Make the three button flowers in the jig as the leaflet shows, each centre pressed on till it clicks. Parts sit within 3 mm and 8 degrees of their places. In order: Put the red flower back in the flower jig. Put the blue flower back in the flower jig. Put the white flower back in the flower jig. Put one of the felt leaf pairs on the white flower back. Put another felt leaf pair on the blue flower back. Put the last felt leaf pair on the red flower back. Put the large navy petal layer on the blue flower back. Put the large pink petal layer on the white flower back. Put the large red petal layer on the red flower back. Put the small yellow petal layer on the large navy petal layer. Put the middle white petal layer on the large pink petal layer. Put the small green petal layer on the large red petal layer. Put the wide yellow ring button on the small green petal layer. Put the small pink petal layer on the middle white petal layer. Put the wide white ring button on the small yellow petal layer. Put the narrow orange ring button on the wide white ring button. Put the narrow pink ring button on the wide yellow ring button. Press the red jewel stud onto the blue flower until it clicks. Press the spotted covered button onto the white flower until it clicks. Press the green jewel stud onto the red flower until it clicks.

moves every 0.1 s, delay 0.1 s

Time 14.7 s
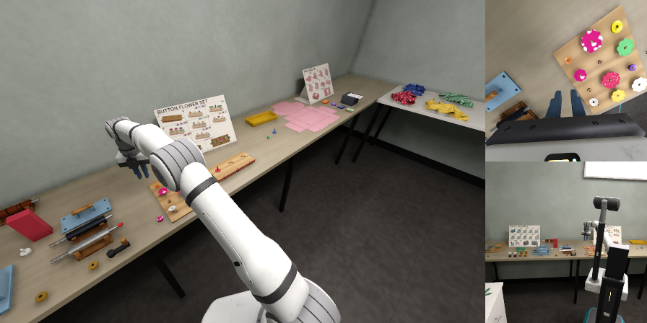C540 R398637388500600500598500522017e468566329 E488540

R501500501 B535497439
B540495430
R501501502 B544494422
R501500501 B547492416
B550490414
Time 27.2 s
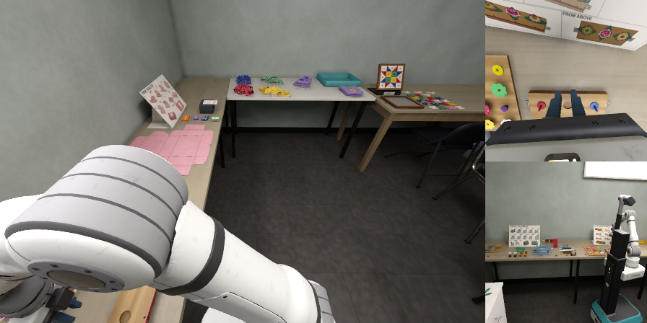C540 R397642274500600500480500598017e475534271 E488540

R482494481500470500500
R483494480500471500500
R482493481499471500500
R483493481499470500500
R482494481500470501500
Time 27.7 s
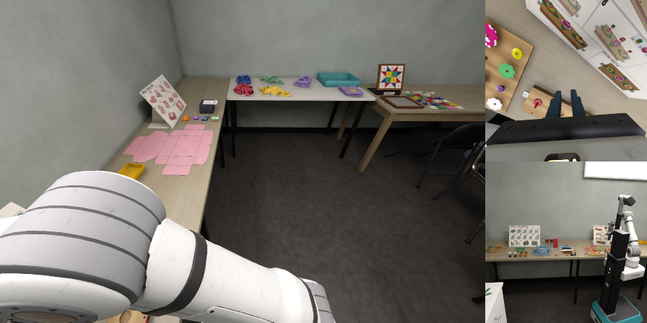C540 R388639264501600500434500575017e470538267 E488540

R482494481500470501500
R482494480500470500500
R482493481499471500500
R482494481499471500500
R482493481500470500500
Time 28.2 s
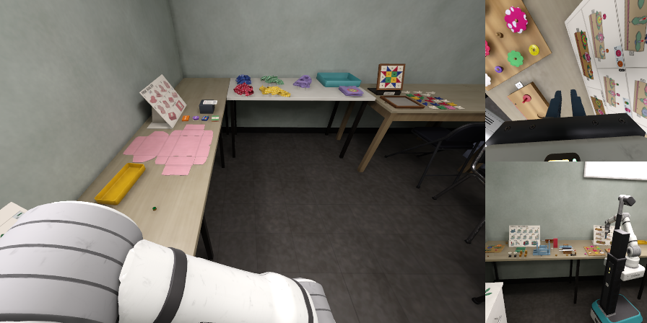C540 R379635254500600500405500532017e464543263 E488540

R482494481500470500500
R484494482500472500500
R486495484499476500500
R491497490500485501500
R496499496500494501500
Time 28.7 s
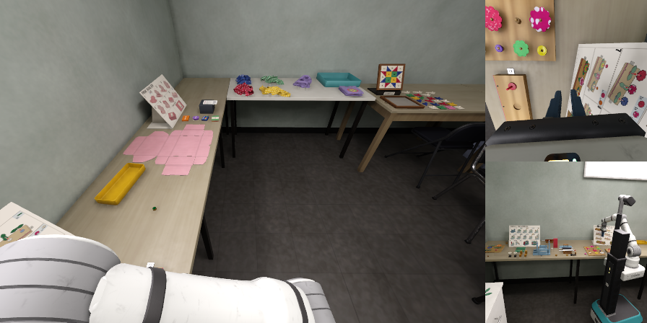C540 R371632245501600500401501484017e459549258 E488540

R500499500
hold
hold
R500500497 B497500494
B490500485
